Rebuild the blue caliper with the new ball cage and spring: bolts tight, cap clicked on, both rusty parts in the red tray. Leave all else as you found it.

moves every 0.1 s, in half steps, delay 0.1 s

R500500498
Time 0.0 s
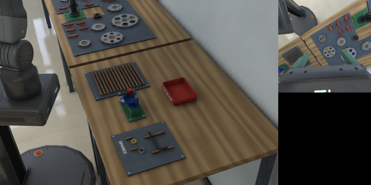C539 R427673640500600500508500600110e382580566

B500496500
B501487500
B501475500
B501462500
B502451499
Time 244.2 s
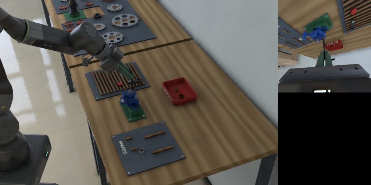C539 R486702519565576497505500600004e383606485

R498502498500516500500
R498502498500532500500
R498502498500538500500
R500502500500538502500
R500502500500538502500
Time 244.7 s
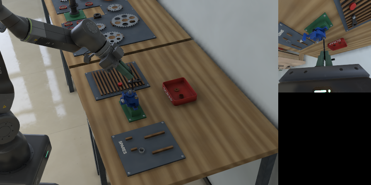C539 R486702519563576483526500597004e387607489

R498502500500538500500
R498502498502540500500
R498502498502540500500
R499502496502540502500
R498502498500540502500
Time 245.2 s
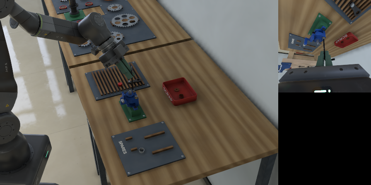C539 R486702519555576465554500584004e392609495

R498502498500540502500
R496502499500540500500
R498502498502542500500
R498502498502542502500
R498502498502542502500
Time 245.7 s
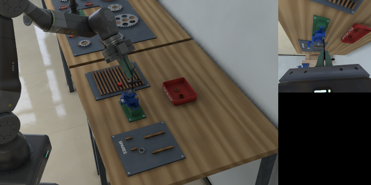C539 R486702519538576447582499558004e400613505

R498502498502542502500
R498502498502542502500
R496502499502542502500
R496502499502542502500
R496502499502540502500
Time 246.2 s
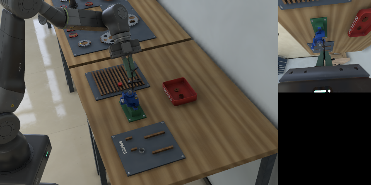C539 R487702519520576438595499530004e407617510

R496502501502532502500
R496502499504524501500
R496502499504520501500
R496502499504518501500
R496502499504518501500
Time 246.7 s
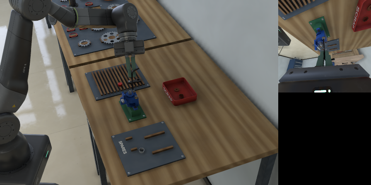C539 R487702519506575435600499509004e412620513

R496502499504520501500
R496502499504520501500
R496502501504520501500
R496502501504518501500
R496502501504518501500
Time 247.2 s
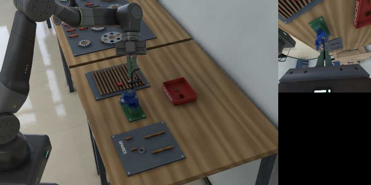C539 R487702519499575434600499497004e415622514

R496502501504520501500
R496502501504520501500
hold
hold
R496500503498498498500
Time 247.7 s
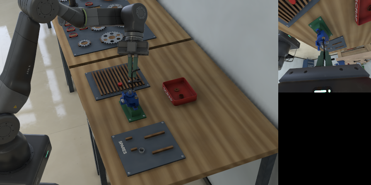C539 R487702519493575434599499487004e417624514

R497500505493488497500
R496496503496488499500
R498494500498490500500
R498490498500494500500
R498486498500494498500
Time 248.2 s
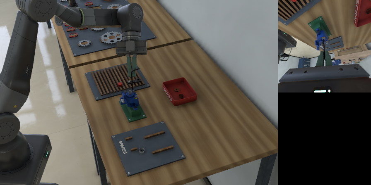C539 R486702519499573432600497496005e416623515

R498478498
R498482498
R498488498
hold
hold
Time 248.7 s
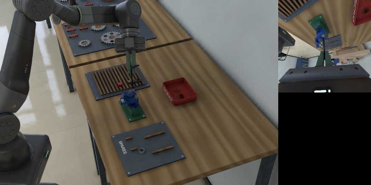C539 R486699519501573431600497498005e414622514

hold
R512480498502500502500
R525466490509500503500
R535472453526500508500
R539488410545498514500
R540506379562496518500
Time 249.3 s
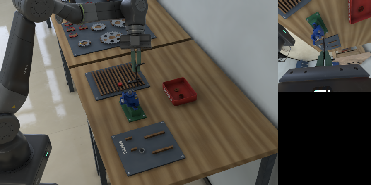C539 R492694513498581441600502498005e415621510

R539522375571496520500
R533540387573496522500
R527554400573496522500
R521566409575496521500
R516574416575496521500
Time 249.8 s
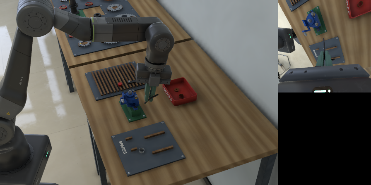C539 R502706481478597509597521511004e426620482

R513578425573496522500
R513578433571496520500
R511576445562496518500
R505570459549498514500
R502556479528498509500
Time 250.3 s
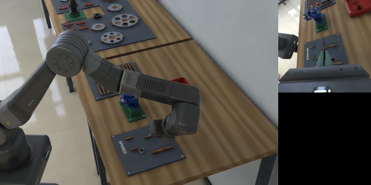C539 R506725465463573557593526527004e446637462

R499538494511500502500
R498522502502500500500
R498512500500500500510
R498506500500500500509
hold
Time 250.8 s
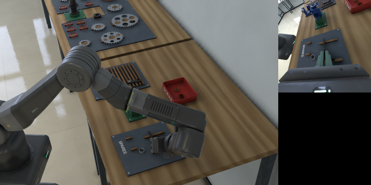C539 R506733463461567564592526530004e454646456

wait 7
R498498502
hold
hold
hold
R496486503495496485500
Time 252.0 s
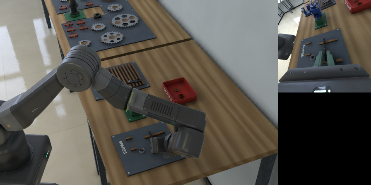C539 R506733463461567563592525530013e453646457

R496472501491492469500
R494462499488484455500
R491466497485472450518
R483480495484454456500
R479494494484442464500
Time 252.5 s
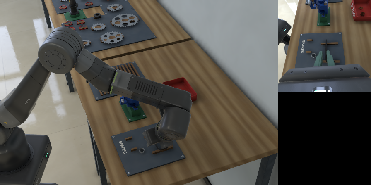C539 R504726463477583551590498544013e442633461

R476504492483436471500
R476504490483434471500
R476504490483432471500
R478502492483434471500
R478502492483434471500
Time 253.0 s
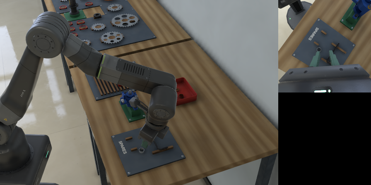C539 R498727460480595524546488588031e434625469

R480502491483434473500
R483502493483440474500
R485500495486450478500
R489500496489464484500
R494500499494476489500
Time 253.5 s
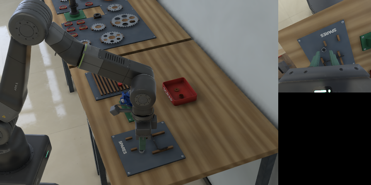C539 R494728458496600503492497600031e422618474

R496500499497486494500
R496498499497494496500
hold
hold
hold
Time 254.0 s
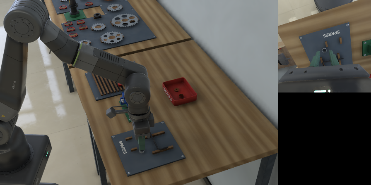C539 R493728458500600500483500599031e419616475

R498516500
R498534500
R500536500
R498524498
R498514498
R498508500
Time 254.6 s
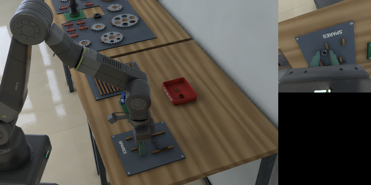C539 R493735458500600500483500599031e423618475

hold
hold
R498498500500500500469
hold
hold
hold
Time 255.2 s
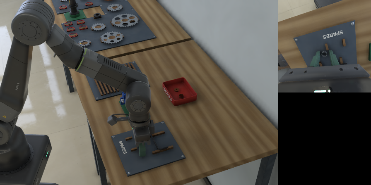C539 R494736458500600500483500599023e424619475

hold
hold
R497476505
R496454513500498500500
R491444540500494500500
R485448568500490500500
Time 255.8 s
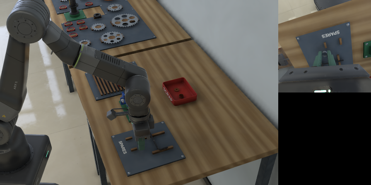C539 R493730460500600500482500598018e421617475

R483448588500488500500
R480448595500488500500
R480448597502488500500
R480450597502488500500
R481454599502488500500
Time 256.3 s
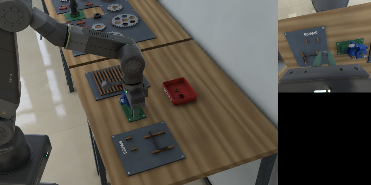C539 R489716484500600500472500596018e409612483

R481462601500490500500
R482476596
R483492586
R487502563
R490504538
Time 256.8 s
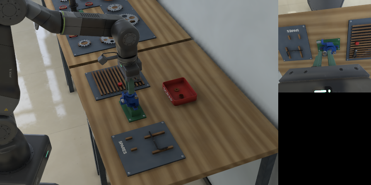C539 R484709509500600499467501594018e403611490

R495506517
R497506505
R500504498
hold
hold
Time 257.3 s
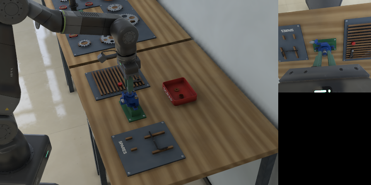C539 R484711513500600500467500594018e403611492

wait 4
R497500496
hold
hold
hold
R500510500
R500522500
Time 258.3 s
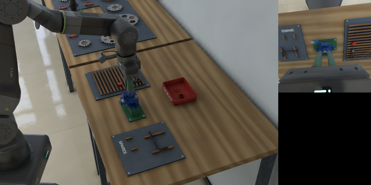C539 R484711513500600500467500594018e403611491

R498526500
R498520500
R498514500
R500508498
hold
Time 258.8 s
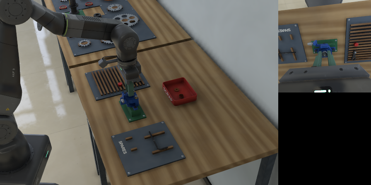C539 R484717513500600500467500594018e406612493

R498500498
hold
hold
R500500498500500500513
hold
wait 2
